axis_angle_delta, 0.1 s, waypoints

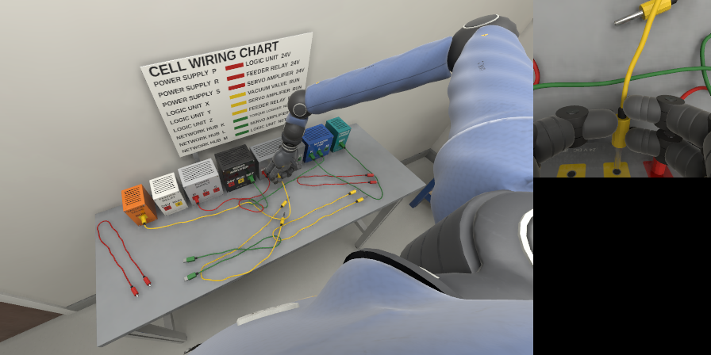R 646 -355 51, 2 16 -99, -3 99 16, 5, tips 0 -15 159, 15 10 161, -15 14 161. Base. Head -26 52. Camera 125 -41 828, 56 -27 -79, -44 -90 0

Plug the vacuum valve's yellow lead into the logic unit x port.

position: 0.9 0.0 -0.1; rotation: -0.16 -0.23 0.96 0.2; gripper: 0.0; thumb: 0.0 1.3 -0.7; index: 0.0 -0.9 -0.6; middle: 0.0 -1.2 -0.6
base: 0.0 0.0 0.0
head: -0.8 0.1
